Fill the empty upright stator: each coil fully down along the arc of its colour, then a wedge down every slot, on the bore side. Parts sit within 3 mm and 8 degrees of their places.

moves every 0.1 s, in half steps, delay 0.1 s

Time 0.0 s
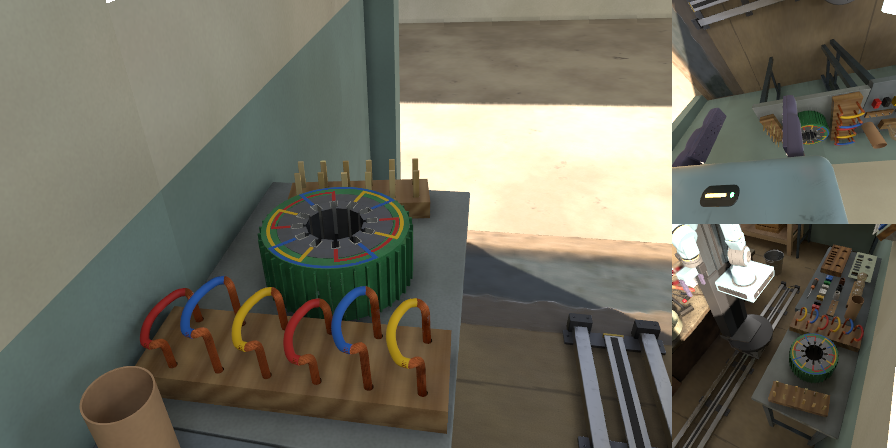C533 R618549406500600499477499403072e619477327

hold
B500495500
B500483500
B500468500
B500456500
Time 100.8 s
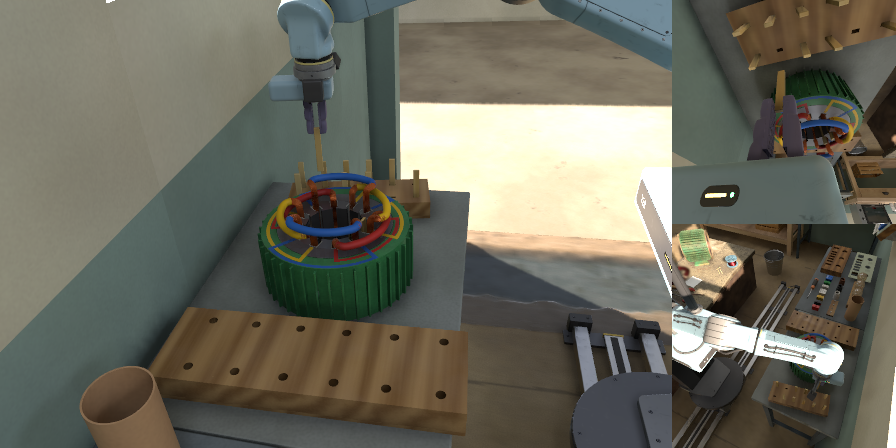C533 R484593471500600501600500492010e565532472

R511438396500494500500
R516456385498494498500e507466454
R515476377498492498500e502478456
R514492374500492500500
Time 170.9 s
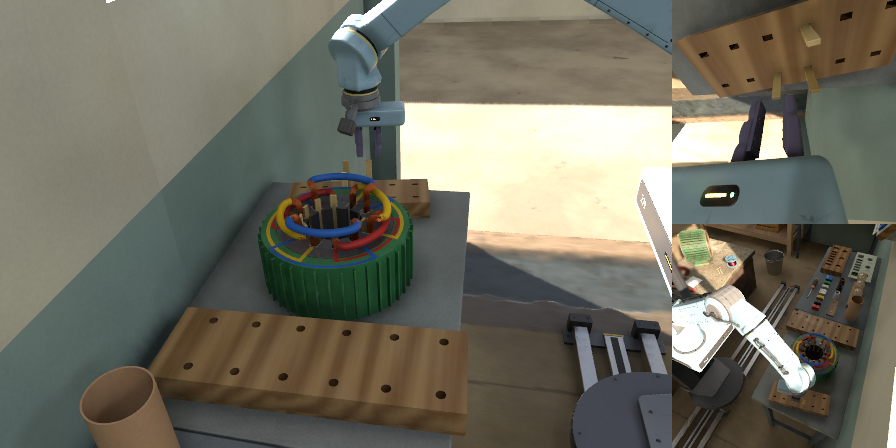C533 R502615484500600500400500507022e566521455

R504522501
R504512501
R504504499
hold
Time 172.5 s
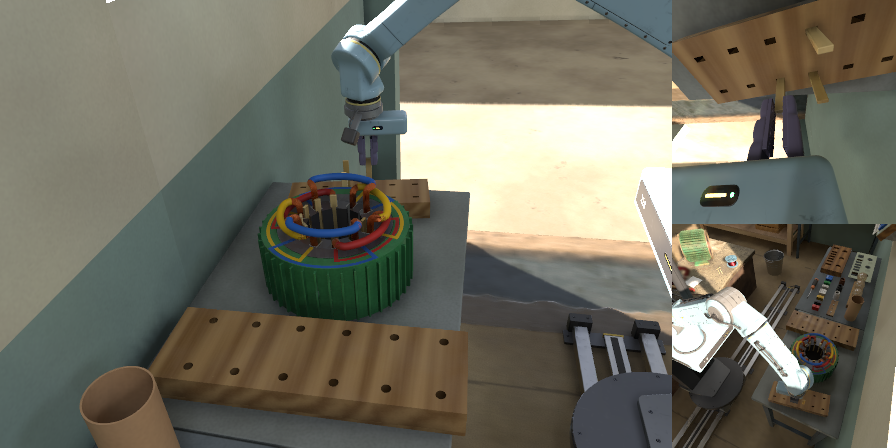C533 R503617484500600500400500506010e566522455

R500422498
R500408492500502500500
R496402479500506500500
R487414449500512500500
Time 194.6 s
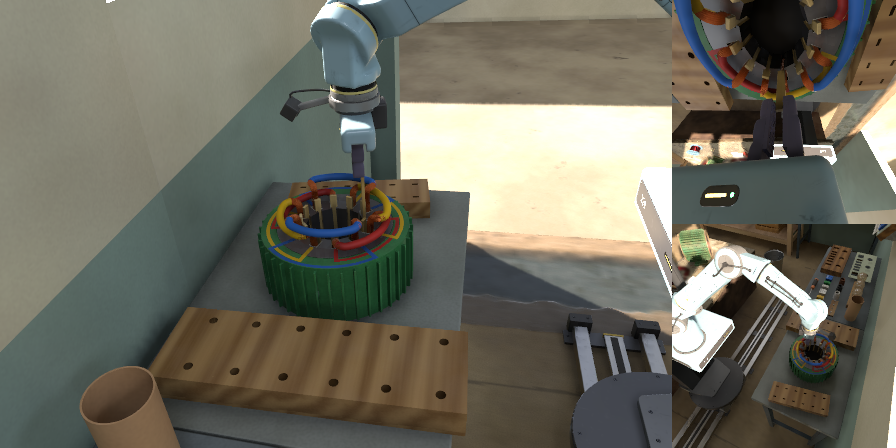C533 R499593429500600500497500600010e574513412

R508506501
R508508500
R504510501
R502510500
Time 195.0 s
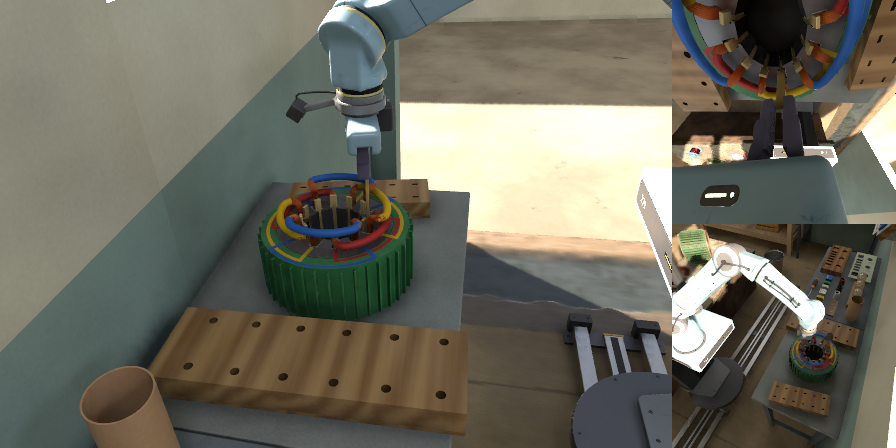C533 R501594429499600501497499600010e575512411

R500510500
R500508500
R500506500
hold
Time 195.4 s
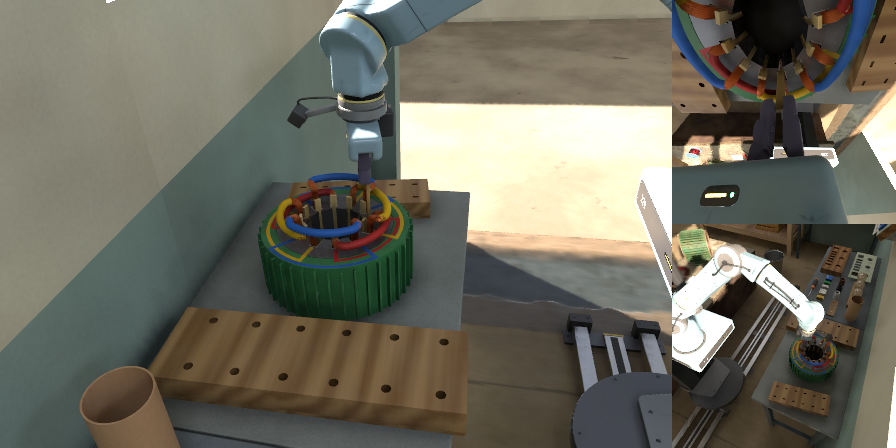C533 R501596429499600501497499600010e575512411

hold
hold
R500508500
R500520500
R498534500
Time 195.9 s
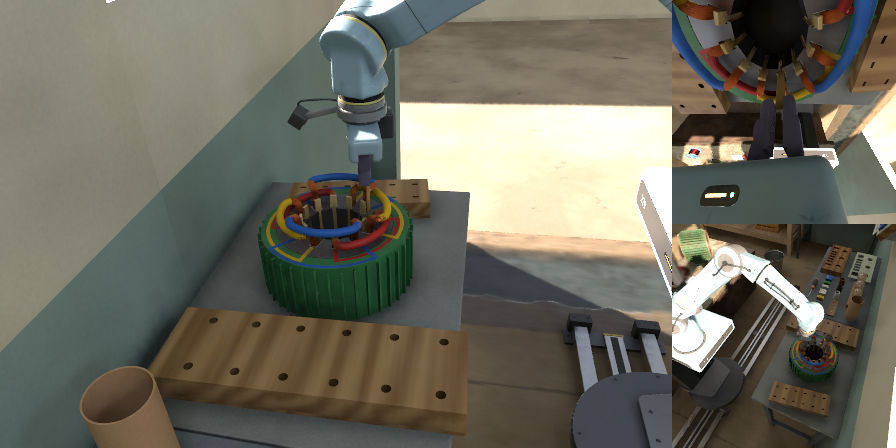C533 R501597429499600501497499600010e574513411

R498540500
R498538500
R498530500
R500522500
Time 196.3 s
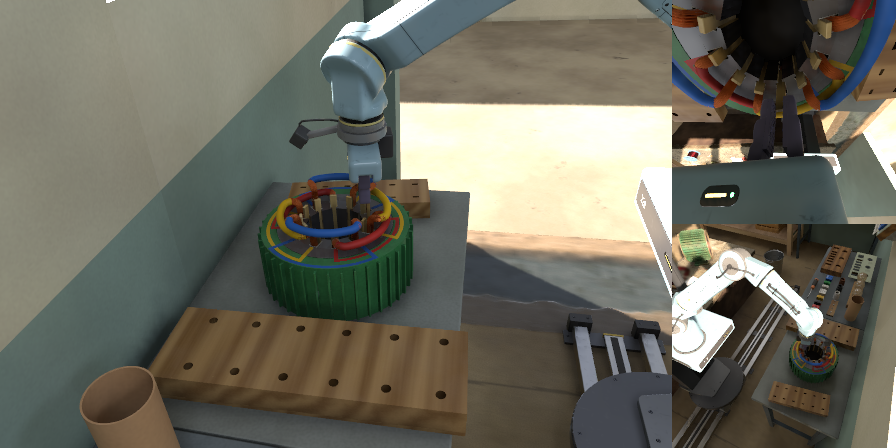C533 R501605429499600501497499600010e572516410

R500516500
R500510500
R500506500
hold
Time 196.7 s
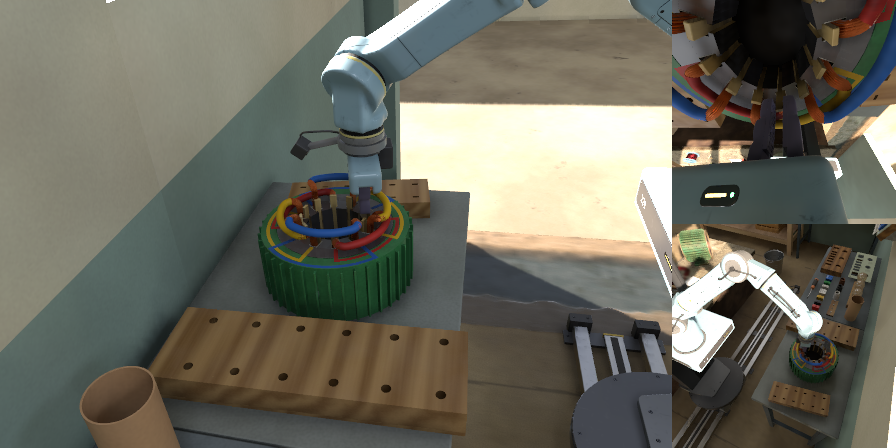C533 R501609429499600501497499600010e571518410

hold
hold
R500500500500500502510
R500500502500500502503
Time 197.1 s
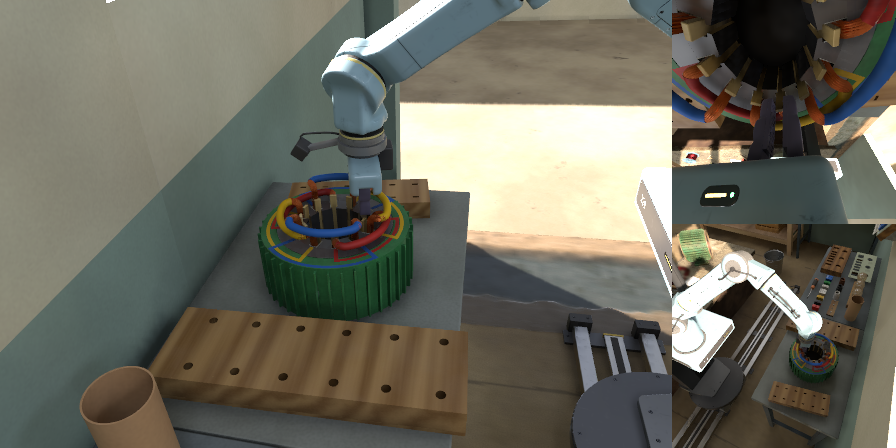C533 R501609429499600501497499600010e570518410

R500500502500500500500
hold
hold
hold
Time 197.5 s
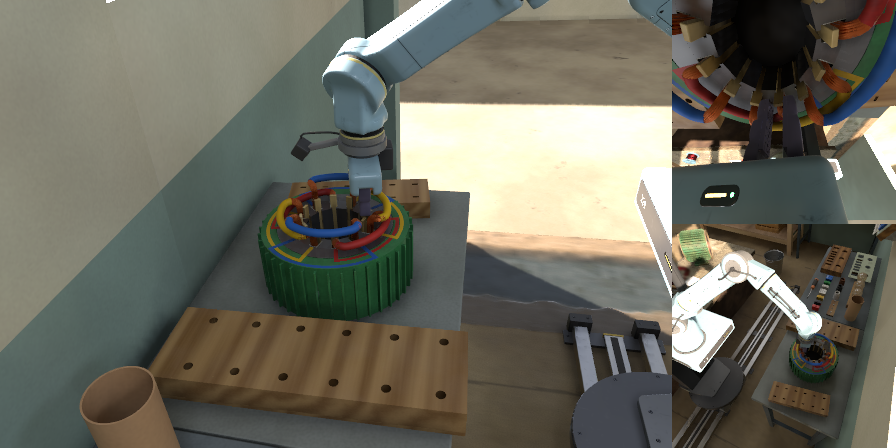C533 R501609429498600501497499600013e571518410

hold
hold
hold
hold
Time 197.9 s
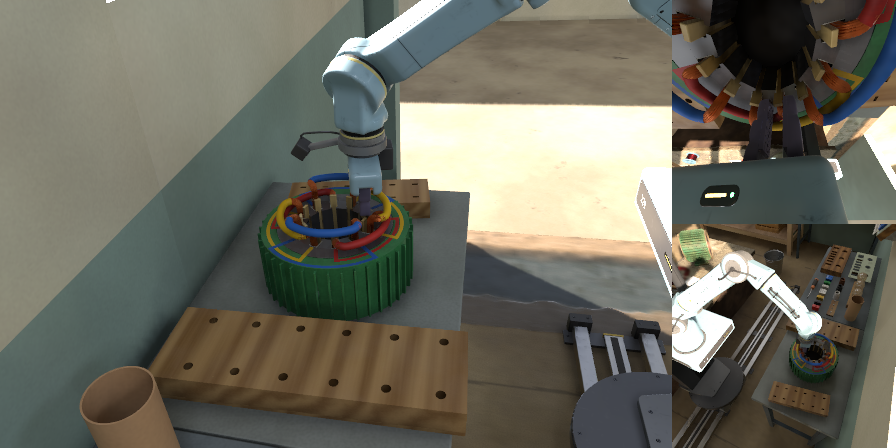C533 R501609429498600501497499600013e571518410

hold
hold
hold
hold
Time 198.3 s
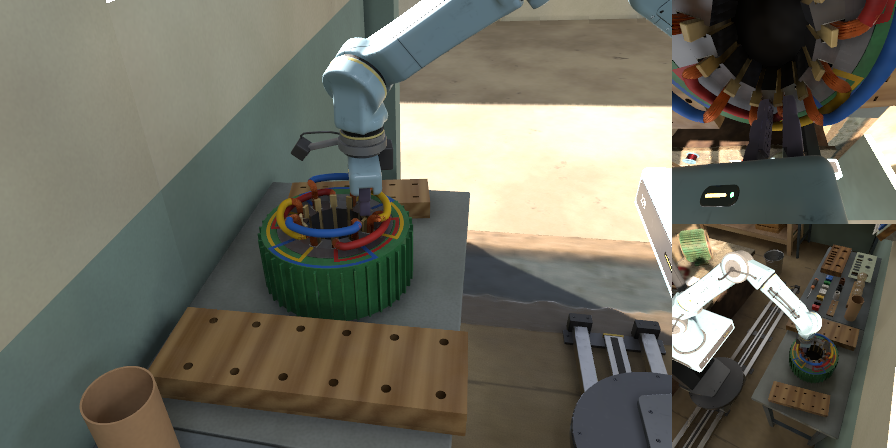C533 R501609429498600501497499600013e571518410

hold
R500492500
R500484498500500500487
R497486493
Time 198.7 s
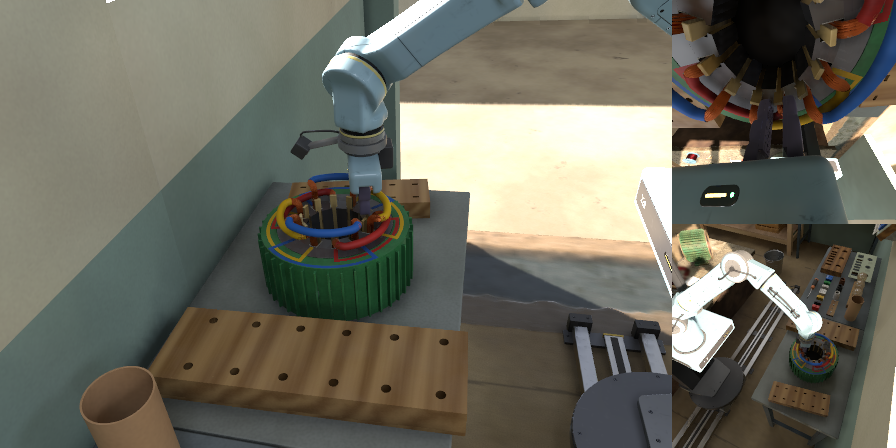C533 R501608429498600501497499600013e571518410

R496496491
R495506493
R499510496
R500512498
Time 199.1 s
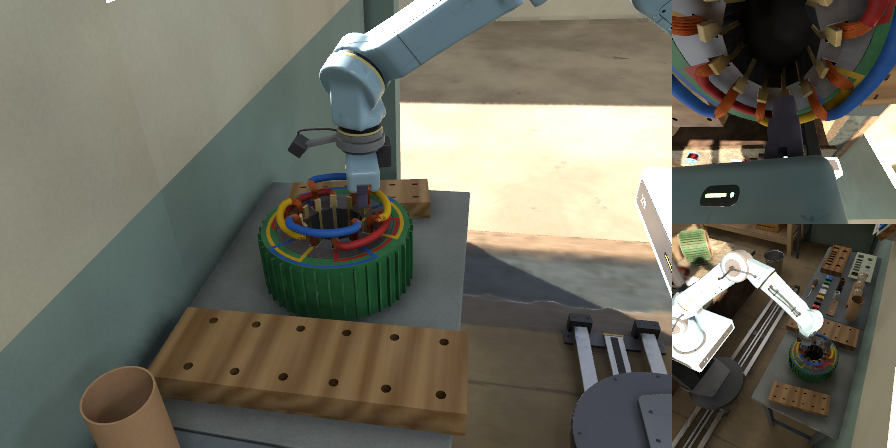C533 R500608428498600501497499600000e571518410

R500510500
R500508500
R500506500
hold
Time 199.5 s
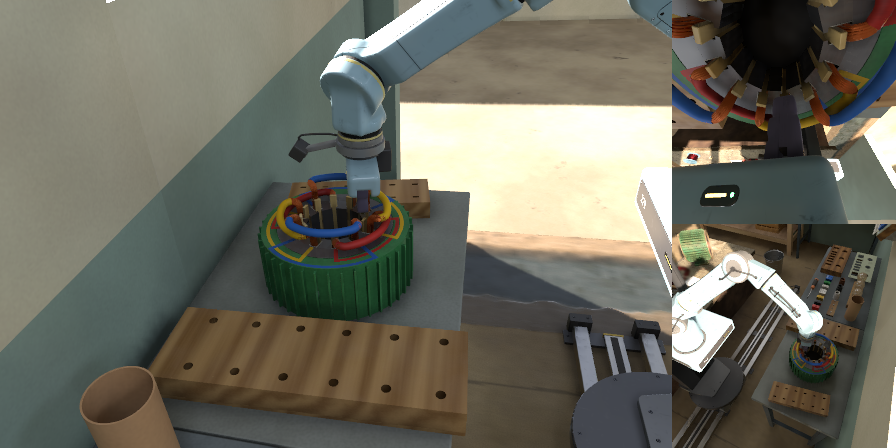C533 R500609428498600501497499600000e570519410

hold
R500490500
R500468500
R502436500
R508416500500500500540
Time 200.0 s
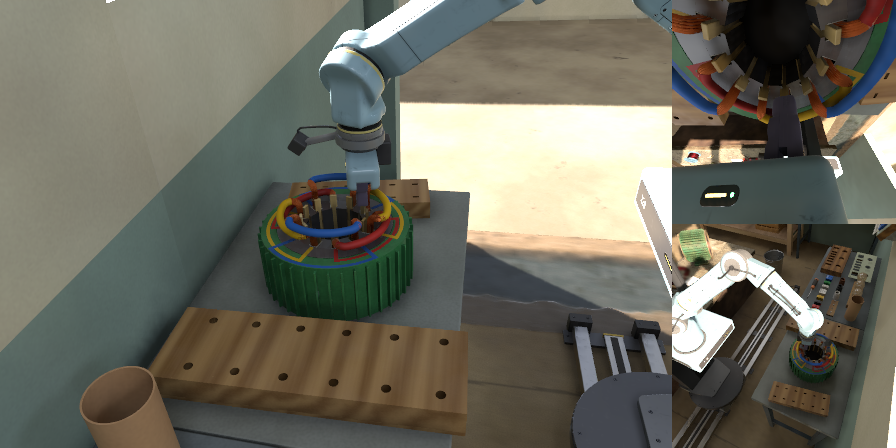C533 R500605428499600501497499600000e571517410

R528414501500500500540
R555422502500500500540
R587442504500500500540
R607462506500500498540
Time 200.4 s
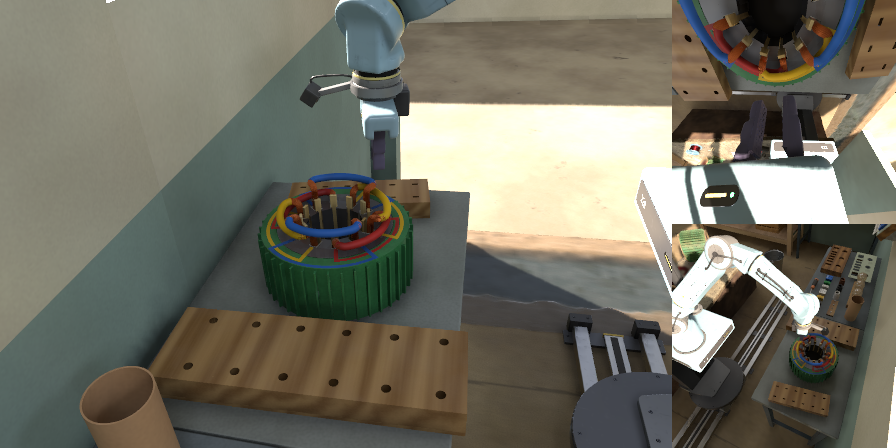C533 R509587428498600501497499600028e581506410

R599474504500500498537
R579482505
R548492503
R526496501
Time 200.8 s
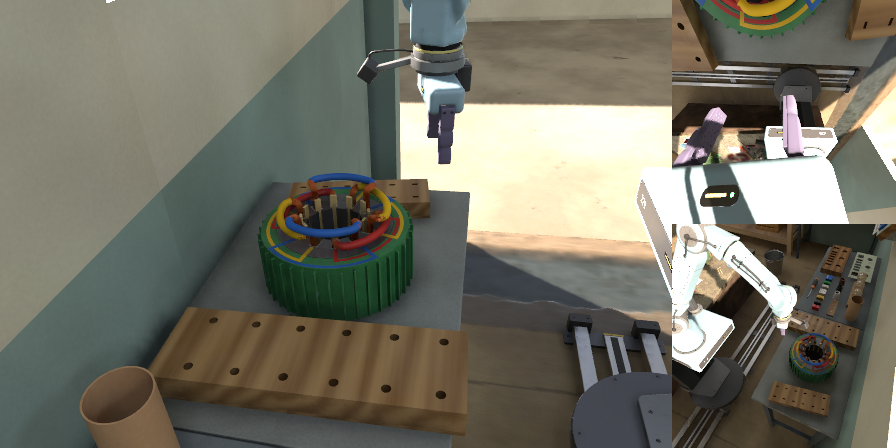C533 R528582429498600501497499600072e598492411

R510498500
hold
hold
hold
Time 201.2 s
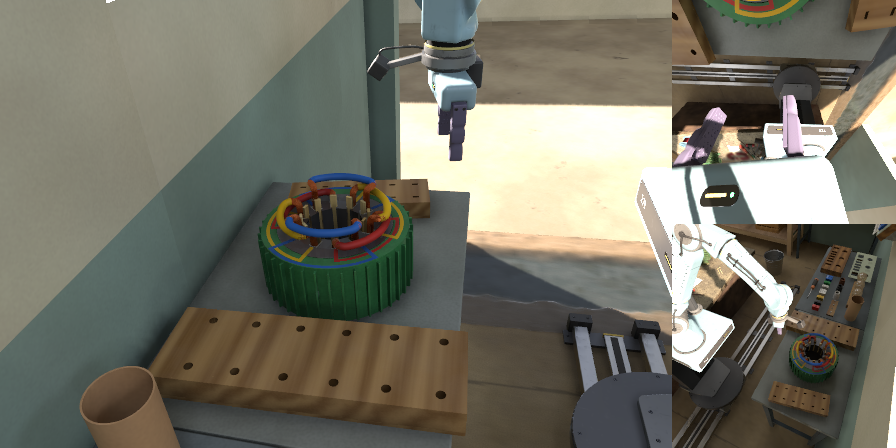C533 R530581429499600501497499600072e601491412

hold
hold
hold
hold
